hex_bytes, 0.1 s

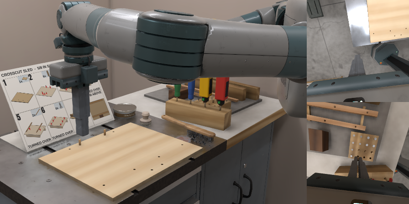R 231 528 1686, -1 100 0, 72 1 -69, 6. L -163 366 868, 0 100 0, 66 0 75, 0. Base. Camera 624, 0 32 95, 100 -1 0

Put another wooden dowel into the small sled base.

79881F6D37F67F7744FFF800800800800800800FFF800800800
